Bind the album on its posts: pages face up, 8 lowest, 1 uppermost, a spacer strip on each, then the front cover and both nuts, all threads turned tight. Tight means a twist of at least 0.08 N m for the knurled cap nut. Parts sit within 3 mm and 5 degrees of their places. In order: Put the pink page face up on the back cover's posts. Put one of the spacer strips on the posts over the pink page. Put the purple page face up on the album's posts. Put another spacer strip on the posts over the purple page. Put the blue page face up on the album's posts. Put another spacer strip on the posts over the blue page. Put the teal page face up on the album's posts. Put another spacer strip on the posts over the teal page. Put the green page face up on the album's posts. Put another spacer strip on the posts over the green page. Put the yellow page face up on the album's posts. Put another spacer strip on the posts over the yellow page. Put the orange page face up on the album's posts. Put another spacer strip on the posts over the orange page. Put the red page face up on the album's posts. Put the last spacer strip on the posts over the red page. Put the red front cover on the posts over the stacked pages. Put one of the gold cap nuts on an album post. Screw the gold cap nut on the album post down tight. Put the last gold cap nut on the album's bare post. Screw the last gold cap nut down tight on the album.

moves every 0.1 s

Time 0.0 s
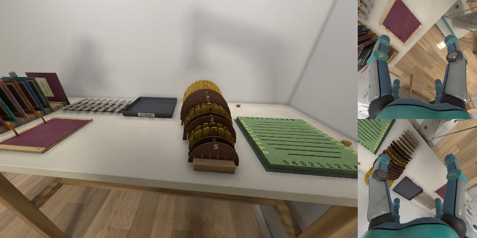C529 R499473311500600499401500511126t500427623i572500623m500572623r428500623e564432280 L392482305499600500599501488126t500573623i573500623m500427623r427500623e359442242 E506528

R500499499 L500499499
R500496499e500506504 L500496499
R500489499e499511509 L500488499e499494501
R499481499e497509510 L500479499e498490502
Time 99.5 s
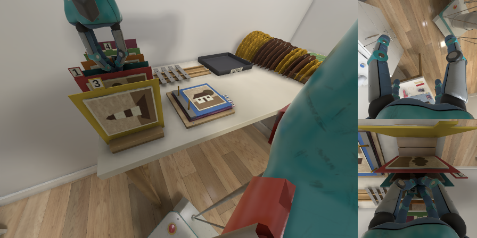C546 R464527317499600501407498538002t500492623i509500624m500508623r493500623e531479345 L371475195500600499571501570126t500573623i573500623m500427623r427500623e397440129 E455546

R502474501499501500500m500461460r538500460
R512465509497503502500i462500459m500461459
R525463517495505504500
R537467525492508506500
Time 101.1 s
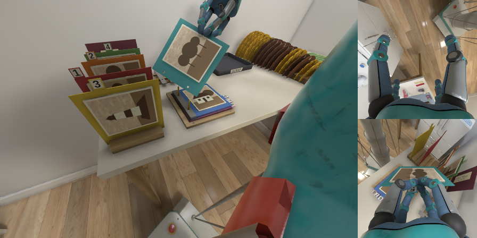C546 R518517343442559444451530582002t500492623i509500624m500507623r493500622e604466333 L371475195500600499571501570126t500573623i573500623m500427623r427500623e397440129 E455546

R524519501481515507500e519513485
R522519499481516507500e521527482
R522520496480516507500e522535478
R521522495481516507500e520540475
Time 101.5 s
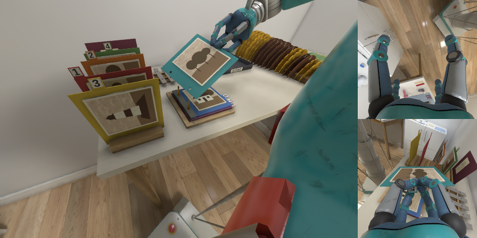C546 R527525343423535446467550580002t500492623i509500624m500507623r493500622e613475325 L371475195500600499571501570126t500573623i573500623m500427623r427500623e397440129 E455546

R519523494481516507500e518544471
R518523494482515507500e515546467
R516523495483514507500e510545466
R512522496487510505500e504538472
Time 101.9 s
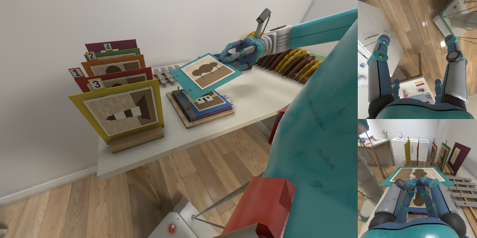C546 R534535341410513459478567571002t500492623i509500624m500507623r493500622e620495312 L371475195500600499571501570126t500573623i573500623m500427623r427500623e397440129 E455546

R508518497492506503500e499529480
R503509498496503501500
R501503499
R500500499500500500500
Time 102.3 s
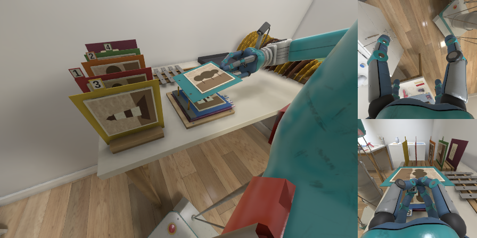C546 R536539341408510462480571568002t500492623i509500624m500507623r493500622e620502306 L371475195500600499571501570126t500573623i573500623m500427623r427500623e397440129 E455546

hold
hold
R500498500
R500502500500500502500
R500508501499500504500e492520494
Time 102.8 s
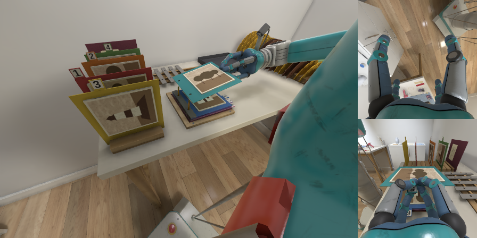C546 R535541341408508462478570568002t500492623i509500624m500507623r493500622e619503306 L371475195500600499571501570126t500573623i573500623m500427623r427500623e397440129 E455546

R500512501498500505500e489526491
R500512500499500504500e489522493
R500510500500500502500e491515495
R500506500e494510496
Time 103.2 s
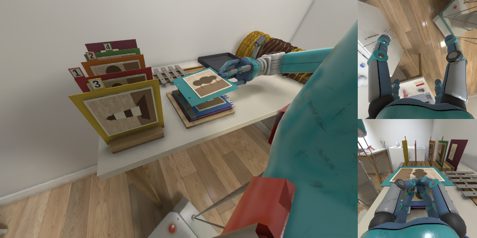C546 R535546341408503462475570567002t500492623i509500624m500507623r493500622e615512303 L371475195500600499571501570126t500573623i573500623m500427623r427500623e397440129 E455546

R500503500e496508497
R500502500e496507497
R500502500e496507496
R500502500e496507496
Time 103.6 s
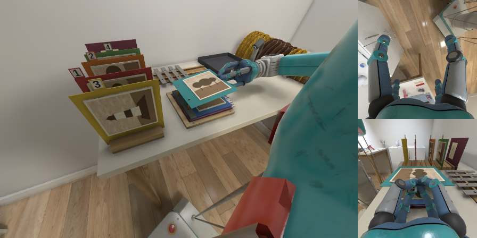C546 R535547341408503462475570567002t500492623i509500624m500507623r493500622e613516302 L371475195500600499571501570126t500573623i573500623m500427623r427500623e397440129 E455546

R500503499
R501502499
hold
hold
R500500499
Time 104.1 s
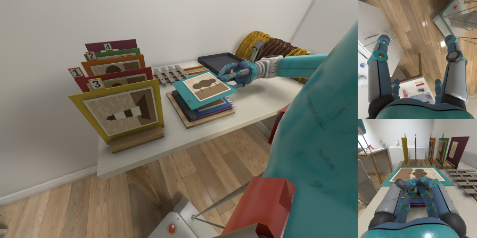C546 R535548341408503462475570567002t500492623i509500624m500507623r493500622e612517301 L371475195500600499571501570126t500573623i573500623m500427623r427500623e397440129 E455546

hold
R499500500
hold
hold
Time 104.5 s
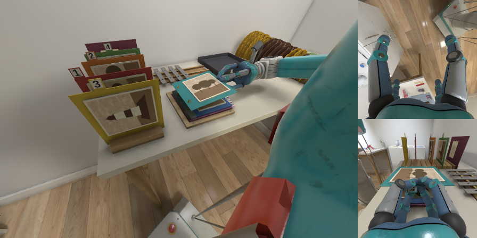C546 R535549341408503462475570567002t500492623i509500624m500507623r493500622e612517301 L371475195500600499571501570126t500573623i573500623m500427623r427500623e397440129 E455546

R501499501
R501500501
R500501500
R500501499
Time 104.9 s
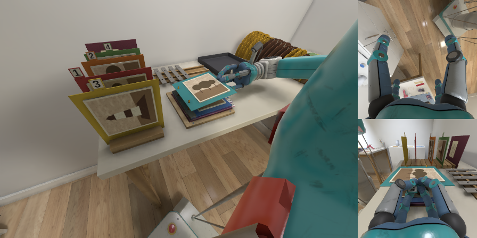C546 R535549341408503462475570567002t500492623i509500624m500507623r493500622e612517301 L371475195500600499571501570126t500573623i573500623m500427623r427500623e397440129 E455546

hold
hold
hold
R500501499500500498500
R499503499501500495500
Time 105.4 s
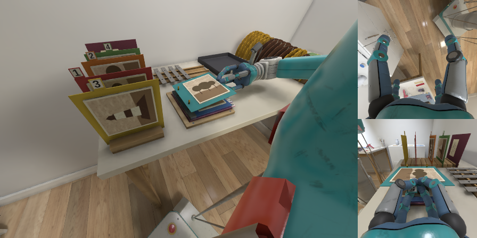C546 R535550341408505462477570567002t500492623i509500624m500507623r493500622e612517301 L371475195500600499571501570126t500573623i573500623m500427623r427500623e397440129 E455546

R499503499502500495500
R499503499502500496500
R500501499501500497500
hold
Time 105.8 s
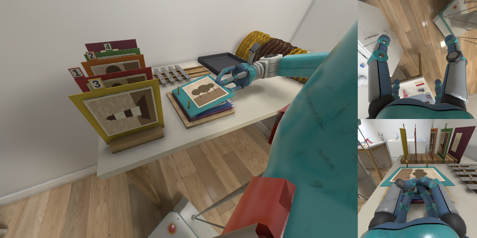C546 R535551341408512462481570569001t500492623i510500624m500507622r493500622e613516302 L371475195500600499571501570126t500573623i573500623m500427623r427500623e397440129 E455546

hold
R500499500500500499500t500530474i462500460m500462460r537500461
R500499499501500498500t500520484i471500474m500471475r528500475
R500499499501500498500t500499495i495500492m500496493r503500493
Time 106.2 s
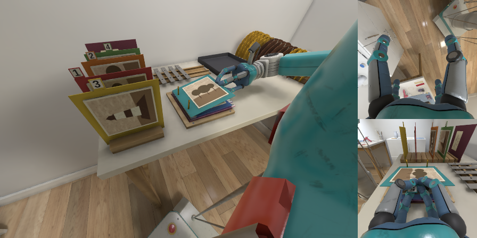C546 R535552341408514462482570569002t500492623i510500623m500507622r493500622e613515302 L371475195500600499571501570126t500573623i573500623m500427623r427500623e397440129 E455546

Rt500483500i514500499m500517500r483500500
R499499500500500499500t500480501i518500500m500521501r480500501
Rt500481503i520500502m500523503r478500503
Rt500493501i510500502m500511502r489500502
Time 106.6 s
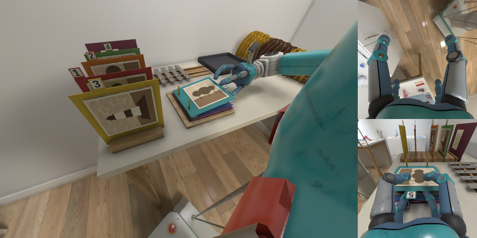C546 R534552341408515462483570569041t500472623i526500623m500527623r474500623e614515302 L371475195500600499571501570126t500573623i573500623m500427623r427500623e397440129 E455546

Rt500499500i503500501m500503501r497500501
Ri499500500m500498500
R502498500501500499500t500501500m500498500r502500500
R510497504502500496500
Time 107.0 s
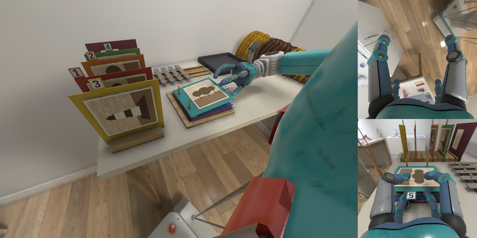C546 R535552341409516463483570570041t500473623i527500623m500527623r473500623e614514302 L371475195500600499571501570126t500573623i573500623m500427623r427500623e397440129 E455546

R519495508504500492500
R524491512508499486500
R523487514511496482500
R515484519513491484500
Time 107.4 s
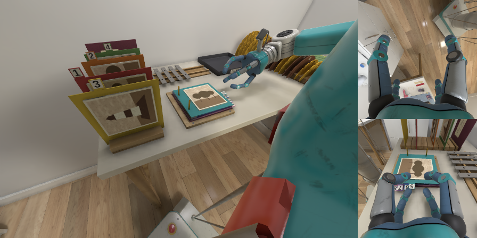C546 R545548347416540463495562578040t500473623i527500623m500527623r473500623e620503305 L371475195500600499571501570126t500573623i573500623m500427623r427500623e397440129 E455546

R507483523515486488500
R499483525516482491500
R494485524516481493500
R489487523516481494500
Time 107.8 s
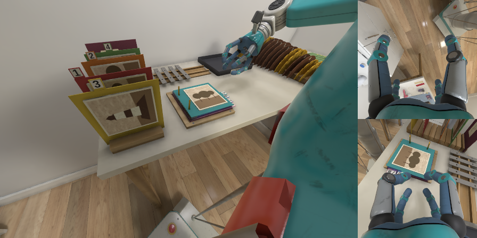C546 R544542357434560455480543588040t500473623i527500623m500527623r473500623e615494318 L371475195500600499571501570126t500573623i573500623m500427623r427500623e397440129 E455546

R484489522516481494500
R479490521516481493500
R476491521517481493500
R474493520517480493500
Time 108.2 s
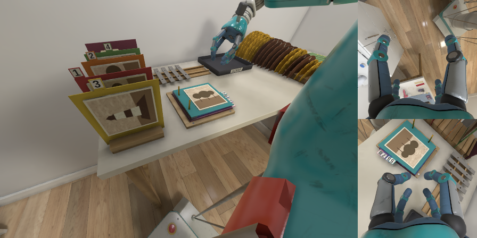C546 R535539367455577456457524587040t500473623i527500623m500527623r473500623e603491330 L371475195500600499571501570126t500573623i573500623m500427623r427500623e397440129 E455546

R472495518516481493500
R471496518516481494500
R471498517516481494500
R472501515517481493500
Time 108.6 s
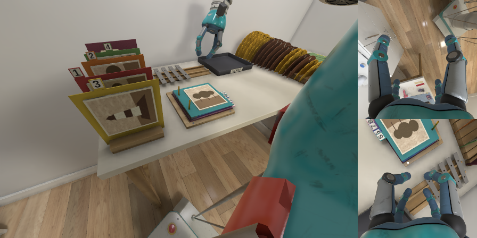C546 R523539375475591466435510575040t500473623i527500623m500527623r473500623e588490339 L371475195500600499571501570126t500573623i573500623m500427623r427500623e397440129 E455546

R474504514517481493500
R476508513516481494500
R477512511516481494500
R478515509516481494500
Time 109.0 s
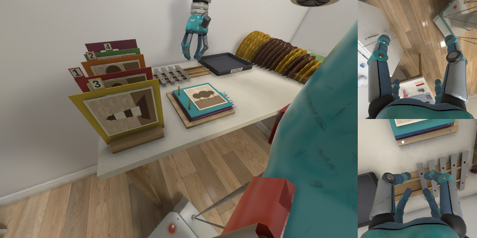C546 R513544381492598485416501554040t500473623i527500623m500527623r473500623e575491344 L371475195500600499571501570126t500573623i573500623m500427623r427500623e397440129 E455546

R481517508514483494500
R486518506511487495500
R491517504508491497500
R496510502
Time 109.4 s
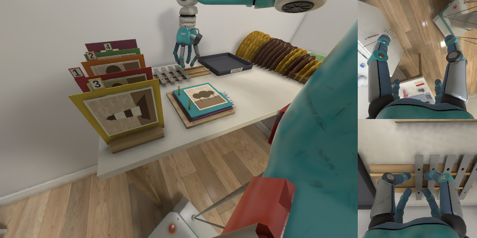C546 R507552383500600499408500538040t500473623i527500623m500527623r473500623e568494344 L371475195500600499571501570126t500573623i573500623m500427623r427500623e397440129 E455546

R499502500501499500500
R500499499
hold
R501500499
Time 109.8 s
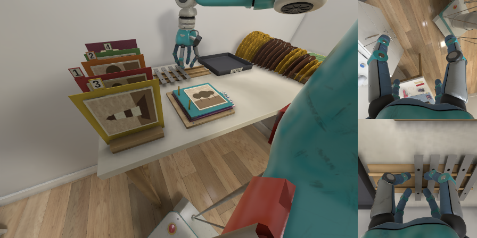C546 R507552383499600499408500538040t500473623i527500623m500527623r473500623e568494344 L371475195500600499571501570126t500573623i573500623m500427623r427500623e397440129 E455546

R500505499
R499510499
R499513499
R500512499
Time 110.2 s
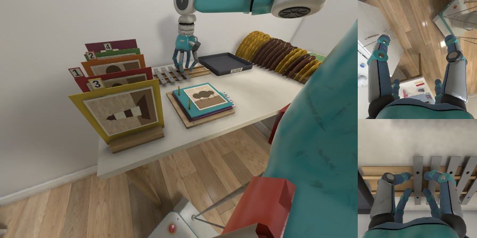C546 R506557383499600499408500538040t500473623i527500623m500527623r473500623e567496343 L371475195500600499571501570126t500573623i573500623m500427623r427500623e397440129 E455546

R501510499
R500508499
R500505499
R500503500
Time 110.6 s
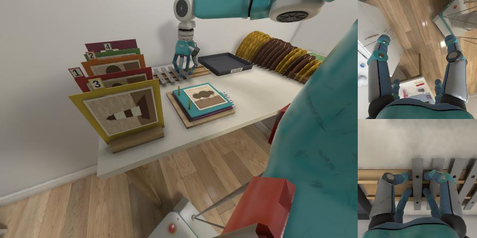C546 R506560383499600499408500538040t500473623i527500623m500527623r473500623e566498343 L371475195500600499571501570126t500573623i573500623m500427623r427500623e397440129 E455546

R500502500
R500501500
hold
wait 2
Rt500505500i496500500m500495500r505500500
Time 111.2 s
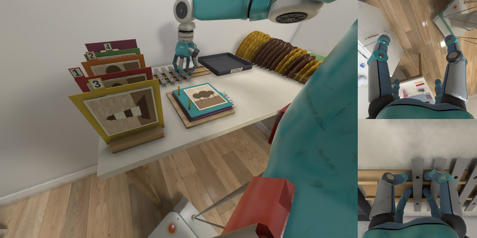C546 R506562383499600499408500538040t500473623i527500623m500527623r473500623e566498343 L371475195500600499571501570126t500573623i573500623m500427623r427500623e397440129 E455546

hold
Rt500505500i496500500m500495500r505500500
Rt500503500i495500500m500496500r504500500
Rt500503499i496500499m500495498r504500498
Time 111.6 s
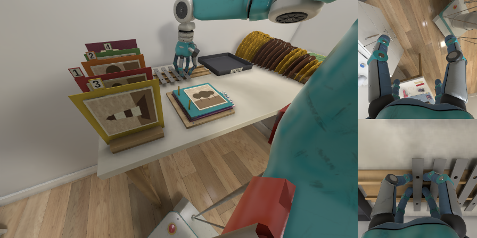C546 R506561383499600499408500538031t500478623i523500623m500522624r478500623e566498343 L371475195500600499571501570126t500573623i573500623m500427623r427500623e397440129 E455546

Rt500504498i494500498m500493497r506500497
Rr506500497
Rm500495498
hold
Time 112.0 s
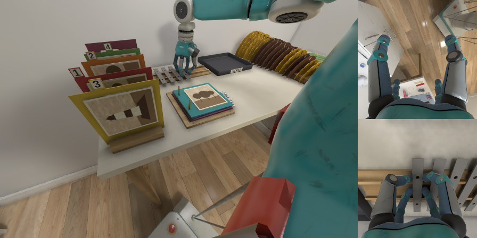C546 R506561383499600499408500538028t500479623i522500623m500521623r479500622e566498343 L371475195500600499571501570126t500573623i573500623m500427623r427500623e397440129 E455546

hold
R501491499
R500482497
R499473488e509487504
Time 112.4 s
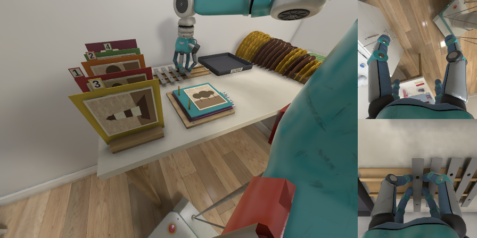C546 R506558383499600499408500538029t500479623i522500623m500521623r479500622e567497343 L371475195500600499571501570126t500573623i573500623m500427623r427500623e397440129 E455546

R499467476499500500500
R499465466
R498466459499500499500
R498470454
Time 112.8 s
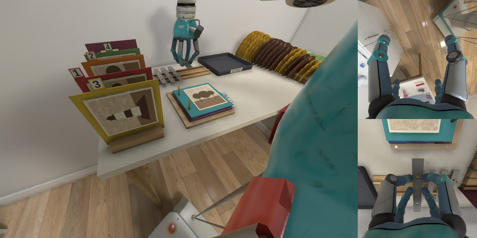C546 R505544369500600499408501538029t500479623i522500623m500521623r479500622e573492344 L371475195500600499571501570126t500573623i573500623m500427623r427500623e397440129 E455546

R499477450
R500484448
R500490446499500500500
R501497446
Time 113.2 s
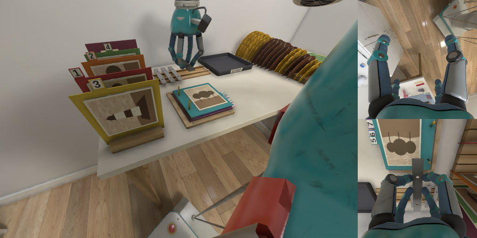C546 R505536344500600499408501538029t500479623i522500623m500521623r479500622e577491343 L371475195500600499571501570126t500573623i573500623m500427623r427500623e397440129 E455546

R502504447
R503514453500499500500
R503521461501499500500
R502521472
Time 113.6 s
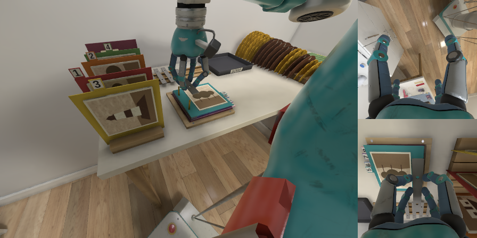C546 R506542326501600500407501537029t500479623i522500623m500521623r479500622e576498341 L371475195500600499571501570126t500573623i573500623m500427623r427500623e397440129 E455546

R501516483
R501508493500500501500
hold
R500499500i495500498r504500499
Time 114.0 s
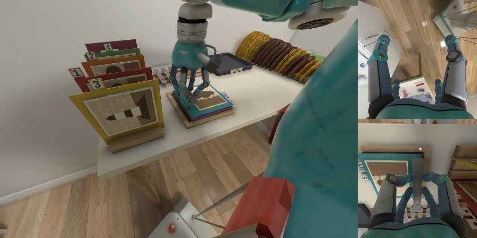C546 R506547322500600500407500538029t500479623i522500623m500521623r479500622e576501339 L371475195500600499571501570126t500573623i573500623m500427623r427500623e397440129 E455546

R500499500
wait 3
R501499500
hold
hold
R500499500
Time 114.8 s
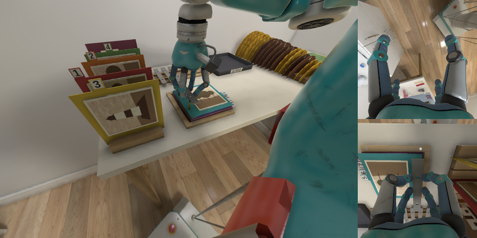C546 R506547322500600500407500538029t500479623i522500623m500521623r479500623e576501339 L371475195500600499571501570126t500573623i573500623m500427623r427500623e397440129 E455546

hold
R500500500
R500501499501499500500
R500502499
R500503499
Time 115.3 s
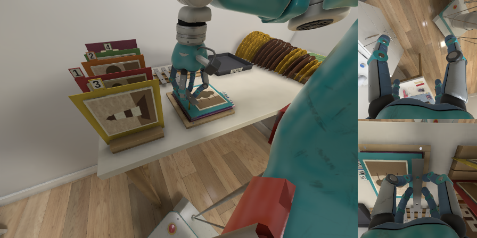C546 R506548322500600501407500537029t500479623i522500623m500521623r479500623e576501339 L371475195500600499571501570126t500573623i573500623m500427623r427500623e397440129 E455546

R500503500500499499500
R500502500
R500502500
R501502499
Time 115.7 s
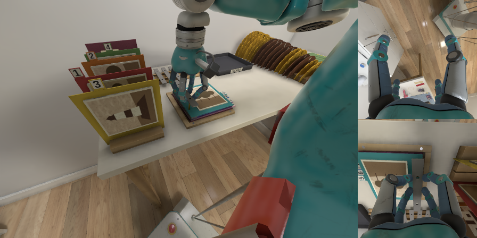C546 R506550322501600501407501536029t500479623i522500623m500521623r479500623e576502339 L371475195500600499571501570126t500573623i573500623m500427623r427500623e397440129 E455546

R501502499
R500502500
R500502500
R500502500
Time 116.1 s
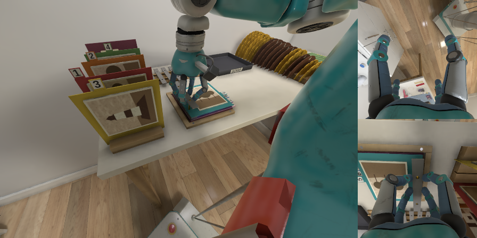C546 R506551322501600501407501536029t500479623i522500623m500521623r479500623e576503339 L371475195500600499571501570126t500573623i573500623m500427623r427500623e397440129 E455546

R501502500
R501501500
R501500500
R501500499
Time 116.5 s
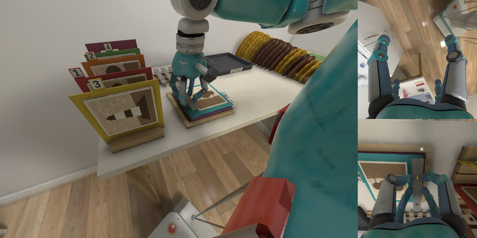C546 R506552322501600501407501536029t500479623i522500623m500521623r479500623e576503338 L371475195500600499571501570126t500573623i573500623m500427623r427500623e397440129 E455546

R500500498
Rm499495498r505499498
R499499500m499495498
Rm499495498
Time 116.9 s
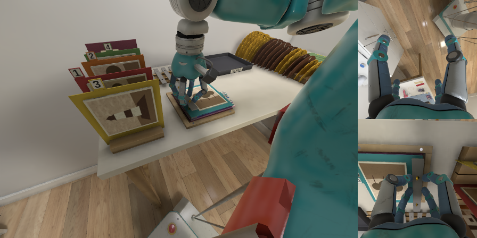C546 R506552322501600501407501536028t500479623i522500623m500521623r479500623e576503338 L371475195500600499571501570126t500573623i573500623m500427623r427500623e397440129 E455546

R500499500m499495498
R501500500m499496498r505499498
Rm499496498r505499498
R501500500m499496498r505499498
R501500499i496499498m499495499
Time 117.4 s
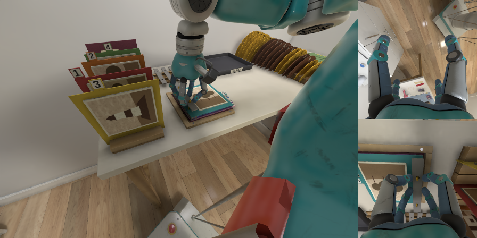C546 R506553322501600501407501536029t500479623i522500623m500521622r479500623e576503338 L371475195500600499571501570126t500573623i573500623m500427623r427500623e397440129 E455546

Ri496499498m499495499
Rm499495499
R500499500m499495498
Rm499495498
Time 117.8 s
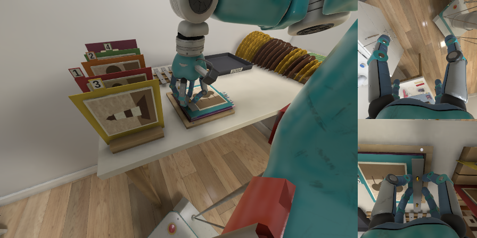C546 R506553322501600501407501536029t500479623i522500622m500521623r479500622e576503338 L371475195500600499571501570126t500573623i573500623m500427623r427500623e397440129 E455546

R500500500i495499498m499495498
R500502500i495499498m499495498
R501503499m498495498r505499498
R501504500i496499498m498495498r505499498
